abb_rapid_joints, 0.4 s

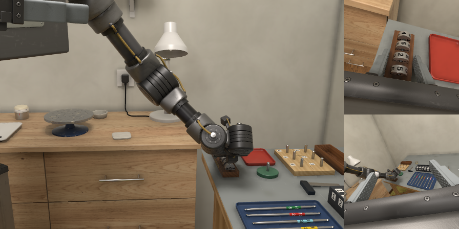R joints 35 53 -27 141 -35 -1 -92, 420 -109 515, 31 95 -7, 94 -31 -11, 110. L joints 17 35 -36 52 46 -100 -87, 340 646 39, -49 66 -57, 80 60 0, 50. Torso joints 913. Camera 785 -427 513, -50 82 -28, 85 52 1
T_ROB_R: MoveAbsJ [35.2,53.4,-27.0,141.1,-35.2,-1.3,-91.9], vmax, fine, tool0;
T_ROB_R: g_MoveTo 110.0;
T_ROB_L: MoveAbsJ [17.4,34.5,-36.4,52.0,46.1,-100.3,-87.5], vmax, fine, tool0;
T_ROB_L: g_MoveTo 50.1;
Set_torso [912.7];

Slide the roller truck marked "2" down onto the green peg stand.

T_ROB_R: MoveAbsJ [35.1,53.4,-27.0,141.0,-35.1,-1.3,-91.9], vmax, fine, tool0;
T_ROB_L: MoveAbsJ [17.6,34.0,-36.1,51.1,45.7,-99.4,-87.3], vmax, fine, tool0;
T_ROB_L: g_MoveTo 10.1;
